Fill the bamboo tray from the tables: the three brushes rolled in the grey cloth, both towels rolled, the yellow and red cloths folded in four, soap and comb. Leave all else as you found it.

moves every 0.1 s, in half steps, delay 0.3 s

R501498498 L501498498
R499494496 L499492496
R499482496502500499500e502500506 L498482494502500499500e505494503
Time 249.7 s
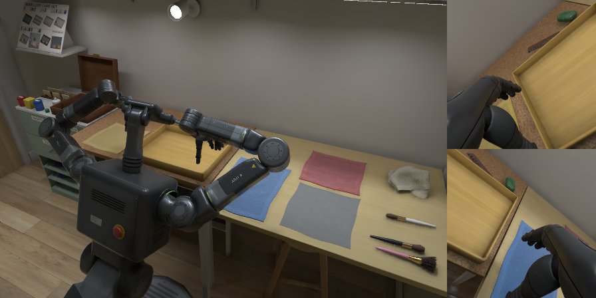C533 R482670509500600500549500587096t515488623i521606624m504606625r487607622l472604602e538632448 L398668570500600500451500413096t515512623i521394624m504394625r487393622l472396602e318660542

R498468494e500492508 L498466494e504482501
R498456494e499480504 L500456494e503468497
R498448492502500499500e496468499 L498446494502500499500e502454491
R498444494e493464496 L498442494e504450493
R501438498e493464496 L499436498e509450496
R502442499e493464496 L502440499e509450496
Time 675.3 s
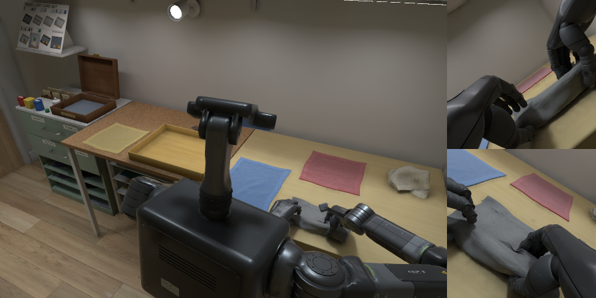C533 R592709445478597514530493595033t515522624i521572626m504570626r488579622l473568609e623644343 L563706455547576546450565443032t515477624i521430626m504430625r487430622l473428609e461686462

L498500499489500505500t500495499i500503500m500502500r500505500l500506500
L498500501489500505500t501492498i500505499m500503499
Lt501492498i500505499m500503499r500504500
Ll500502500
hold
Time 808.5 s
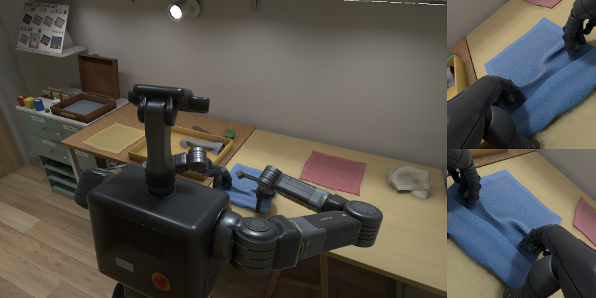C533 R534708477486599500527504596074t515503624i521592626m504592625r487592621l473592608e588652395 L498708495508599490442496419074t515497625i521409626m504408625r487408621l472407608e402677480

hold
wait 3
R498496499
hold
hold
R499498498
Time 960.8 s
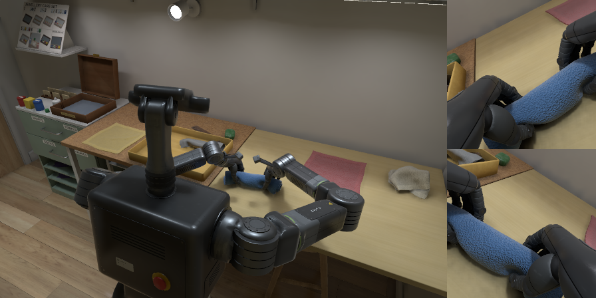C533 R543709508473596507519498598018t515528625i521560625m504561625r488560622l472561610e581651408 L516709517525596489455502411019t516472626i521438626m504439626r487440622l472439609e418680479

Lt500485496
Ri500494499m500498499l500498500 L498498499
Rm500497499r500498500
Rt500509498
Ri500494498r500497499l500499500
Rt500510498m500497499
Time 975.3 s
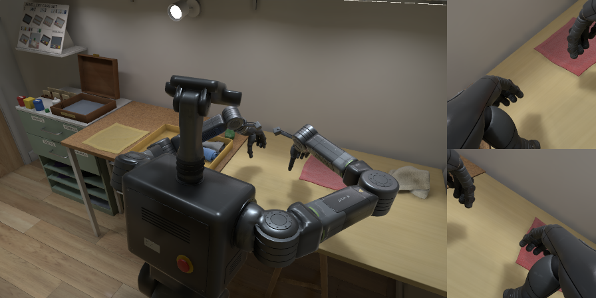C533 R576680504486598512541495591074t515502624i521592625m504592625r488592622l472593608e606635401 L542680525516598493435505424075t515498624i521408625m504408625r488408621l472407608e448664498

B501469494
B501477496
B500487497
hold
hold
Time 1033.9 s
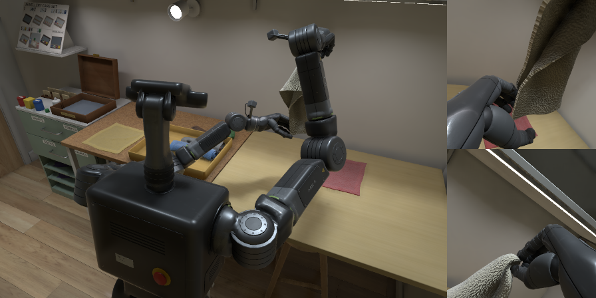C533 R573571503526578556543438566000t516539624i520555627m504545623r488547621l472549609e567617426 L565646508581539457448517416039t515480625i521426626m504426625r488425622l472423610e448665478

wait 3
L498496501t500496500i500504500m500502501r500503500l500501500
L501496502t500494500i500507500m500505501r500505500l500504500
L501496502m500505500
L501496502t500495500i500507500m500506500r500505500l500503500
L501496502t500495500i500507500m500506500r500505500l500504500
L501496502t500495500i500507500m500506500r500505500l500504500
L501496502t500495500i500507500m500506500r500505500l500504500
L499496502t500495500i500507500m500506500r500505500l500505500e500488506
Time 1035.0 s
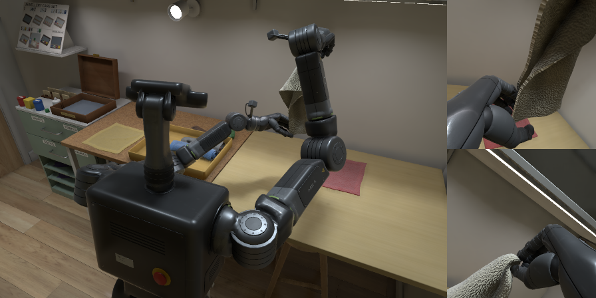C533 R573571503526578556543438566000t516539624i520555627m504545623r488547621l472549609e567617426 L565646509581539457448517416027t515474625i521433626m504431626r488430622l472427610e448664478

Lt500495500i500507500m500506500r500505500l500505500e498488507
Lt500495499i500507499m500506499r500505500l500506500
L498498499t500495500i500508499m500506500r500505500l500506500
Lt500495500i500507499m500506500r500505500l500506500
Lm500505500r500505500l500506500
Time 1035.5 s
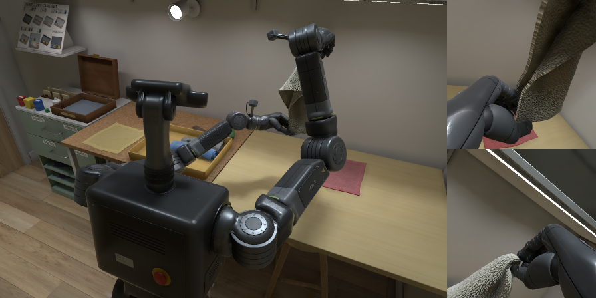C533 R573571503526578556543438566000t516539624i520555627m504545623r488547621l472549609e567617426 L566645509581539457448517416010t515467625i521444626m504440626r488438622l472433610e448663478

Lt500493499m500506499r500505500l501506500
Lt500496499i500503499m500506499r500505500l501506500
Lt500491497i500505498m500502499r500508500l500509499
Lt501484495i499509497m501503498
Lt501477492i499512495m501504497
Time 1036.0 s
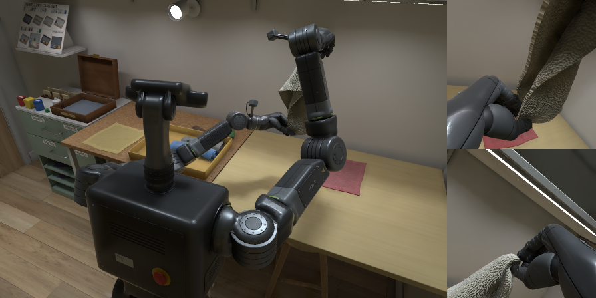C533 R573571503526578556543438566000t516539624i520555627m504545623r488547621l472549609e567617426 L566645509581539457448517416001t515465626i521449626m504448626r488445622l472443610e448663478

Lt501477492
Li498513495
Lt500479492
hold
hold
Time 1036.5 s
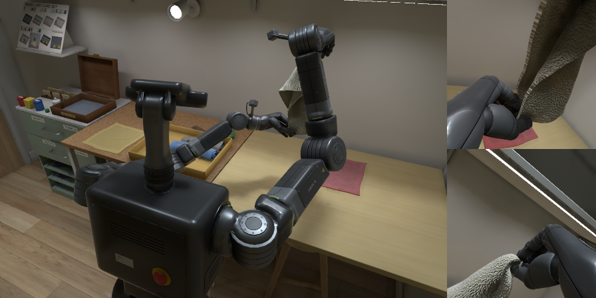C533 R573571503526578556543438566000t516539624i520555627m504545623r488547621l472549609e567617426 L566645509581539457448517416000t517463625i523449626m504451625r488453622l472451609e448663478

hold
hold
hold
hold
hold
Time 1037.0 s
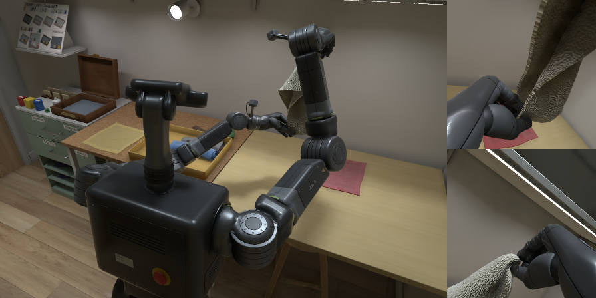C533 R573571503526578556543438566000t516539624i520555627m504545623r488547621l472549609e567617426 L566645509581539457448517416000t516463625i521449626m504451625r488453622l472451609e448663478

hold
hold
hold
hold
hold
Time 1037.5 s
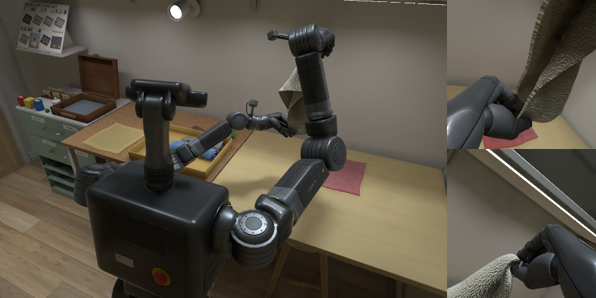C533 R573571503526578556543438566000t516539624i520555627m504545623r488547621l472549609e567617426 L566645509581539457448517416000t516463625i521449626m504451625r488453622l472451609e448663478

R497500497500498500500 L485490504507504502500
R499504496500496500500 L470482510513508503500
R501508496501494502500 L460476514519510503500
R499508498501494502500 L462478514519512503500
R501508498501494502500 L464478513519512503500
R501508496 L464478513517512504500
R501508496502496501500 L462480514517510504500
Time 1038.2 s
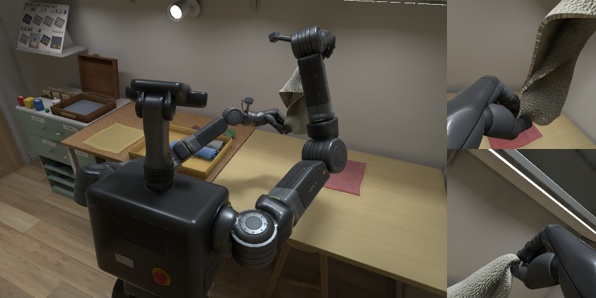C533 R574573502524578557542439567000t516539624i520555627m504545623r488547621l472549609e568619426 L560642512578545457442524422000t516463625i521449626m504451625r488453622l472451609e445660481

R501508496502494501500 L462478512517510504500
R501508496 L462480512519510503500
R501508496500494500500 L464478511519510503500
R499508496500494500500 L464478513517510504500
R501508498501494502500 L464478513517510504500
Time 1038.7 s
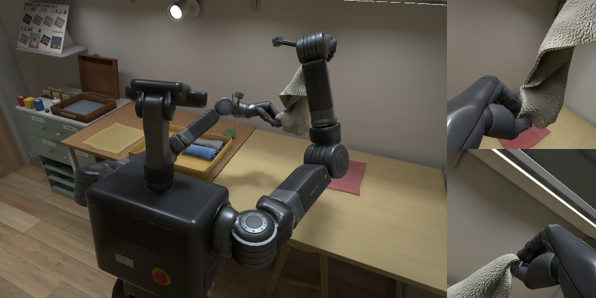C533 R575576502521578559540438568000t516539624i520555627m504545623r488547621l472549609e570623425 L551638516572554458435534432000t516463625i521449626m504451624r488453622l472451609e440657485

R501508498501496502500 L464480511517512504500
R503510495501496502500 L464478511519512503500
R507516494501492502500 L468472510520512499500
R510524491501490504500 L471466508522512496500
R512530491502488506500 L474466505521512494500
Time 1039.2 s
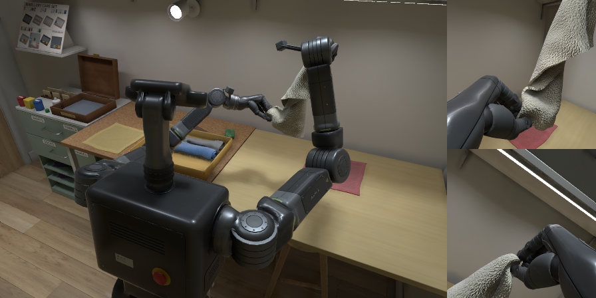C533 R575578502517578560538439569000t516539624i520555627m504545623r488547621l472549609e571626424 L543634520567563460428542444000t516463625i521449626m504451624r488453622l472451609e437652487

R512530491502488506500 L474464505521512494500
R513532493499488504500 L474464505521514493500
R513532493499488504500 L472462505521514493500
R512530491502488506500 L472464505521514494500
R514530490502488506500 L472462505523512494500
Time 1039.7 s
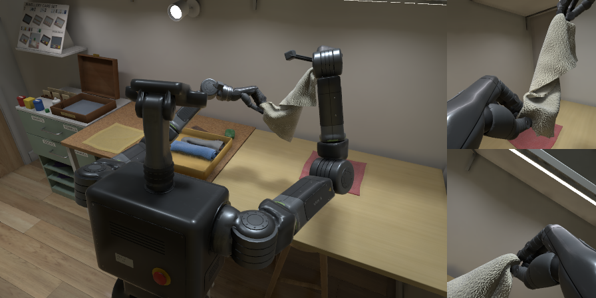C533 R578585500509578562534439572000t516539624i520555627m504545623r488547621l472549609e574632421 L537627522566567465425552459000t516463625i521449626m504451624r488453622l472451609e435649488

R512530491501488504500 L474464505523512494500
R513532493499486504500 L472464505521512493500
R513530493499488504500 L472464505521514493500
R513532493500488506500 L474466505521514494500
R501534496501490504500 L484468500515510494500
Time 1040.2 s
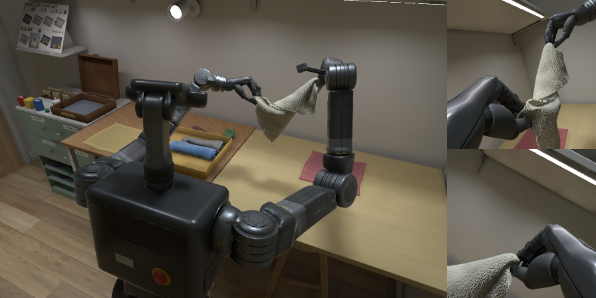C533 R581594498498578562528440575000t516539624i520555627m504545623r488547621l472549609e577641417 L531618524566569471425564480000t516463625i521449626m504451624r488453622l472451609e435643490

R493536498501490504500 L491474498509504496500
R486536502501490504500 L495478497505502497500
R486536504499490504500 L496478499505502497500
R486536502499492504500 L498478499505502495500
R486536502499492504500 L498478499505502495500
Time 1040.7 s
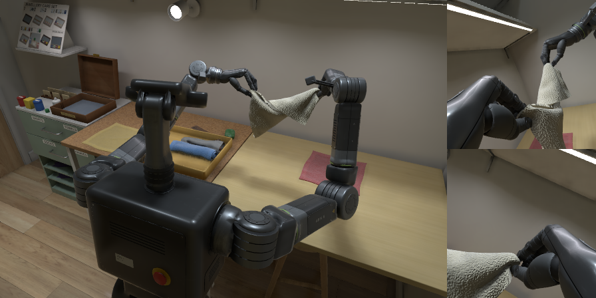C533 R582602498490578562524441577000t517539624i520555627m504545623r488547621l472549609e578648414 L528612525567569474427568493000t516463625i521449626m504452624r488453622l472451609e436639490

R486536502502490506500 L497478497505502495500
R486536504502490506500 L497478497505502495500
R486536502501490504500 L497480497505502495500
R486538502501492504500 L498478499505504495500
R486538502501492504500 L496478499505504497500
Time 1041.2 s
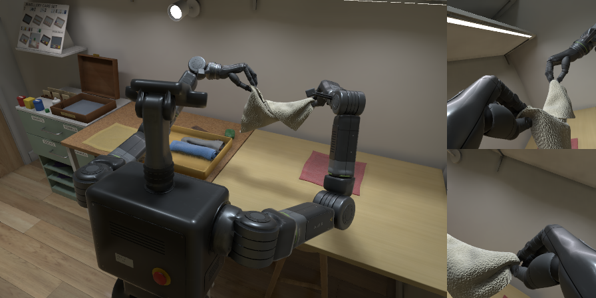C533 R579612499482577561520442579000t517539624i520555627m504545623r488547621l472549609e576656412 L527607525570567476430571497000t516463625i521449626m504452624r488453622l472451609e437636490

R486538504499492504500 L497476497505502497500
R486536502499490504500 L497480497505502497500
R486536502501490504500 L497478497505502495500
R486538502501490504500 L496478499505502495500
R486536504501492504500 L496478499505502495500
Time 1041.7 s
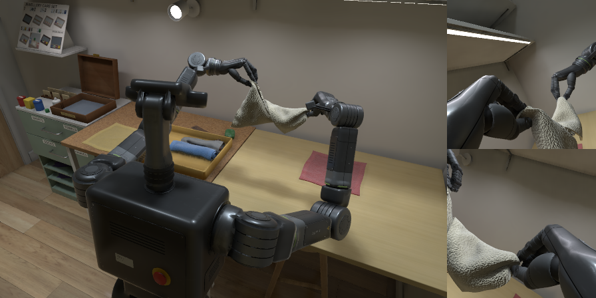C533 R576622500475576560517442580000t517539624i520555627m504545623r488547621l472549609e574664410 L528602525571566477432574501000t516463625i521449626m504452624r488453622l472451609e438633490

R486536504502492506500 L495478497505502495500
R488534501499492504500 L497480497503502495500
R492522500501494502500 L497486497503502497500
hold
hold
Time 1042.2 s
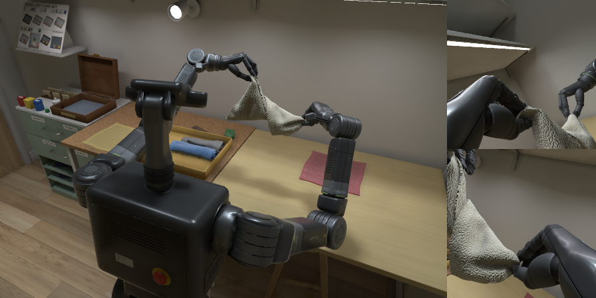C533 R573632500467574558512443581000t517539624i520555627m504545623r488547621l472549609e571672407 L527597525574564478436577506000t516463625i521449626m504452624r488453622l472451609e439629489

hold
hold
hold
R496498499
hold
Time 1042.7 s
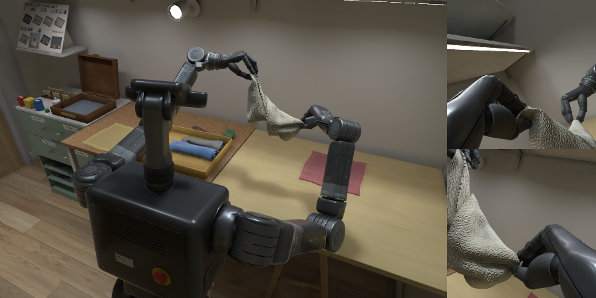C533 R573634501466574558512442581000t517539624i520555627m504545623r488547621l472549609e571672407 L527596525574563478436577507000t516463625i521449626m504452624r488453622l472451609e440628489

L495498497
R496496499
hold
hold
hold
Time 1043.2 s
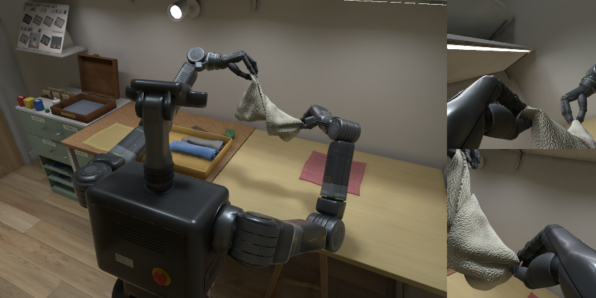C533 R572634501466574558512442581000t517539624i520555627m504545623r488547621l472549609e571672407 L527596525574563478436577507000t516463625i521449626m504452624r488453622l472451609e440628489

hold
hold
hold
hold
hold
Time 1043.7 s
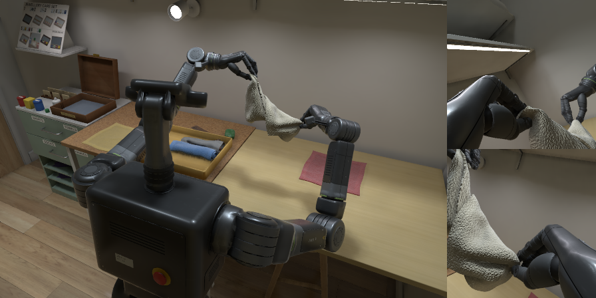C533 R572634501466574558512442581000t517539624i520555627m504545623r488547621l472549609e571672407 L527596525574563478436577507000t516463625i521449626m504452624r488453622l472451609e439628489

hold
hold
hold
hold
hold
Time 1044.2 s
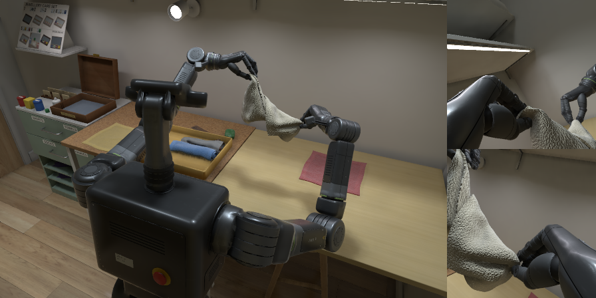C533 R572634501466574558512442581000t517539624i520555627m504545623r488547621l472549609e571672407 L527596525574563478436577507000t516463625i521449626m504452624r488453622l472451609e439628489

hold
hold
hold
hold
hold
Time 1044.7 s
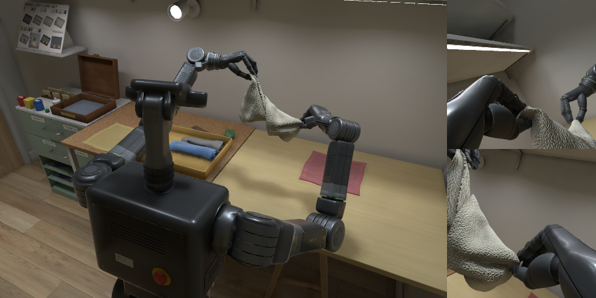C533 R572634501466574558512442581000t517539624i520555627m504545623r488547621l472549609e571672407 L527596525574563478436577507000t516463625i521449626m504452624r488453622l472451609e439628489

hold
hold
hold
hold
hold
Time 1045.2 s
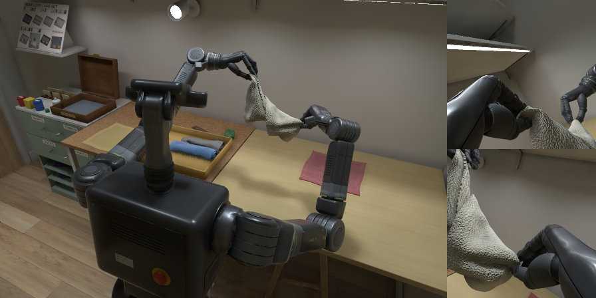C533 R572634501466574558512442581000t517539624i520555627m504545623r488547621l472549609e571672407 L527596525574563478436577507000t516463625i521449626m504452624r488453622l472451609e439628489

hold
hold
hold
hold
hold
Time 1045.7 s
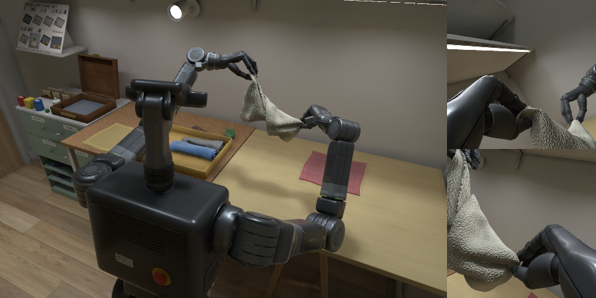C533 R572634501466574558512442581000t517539624i520555627m504545623r488547621l472549609e571672407 L527596525574563478436577507000t516463625i521449626m504452624r488453622l472451609e439628489

hold
hold
hold
hold
hold
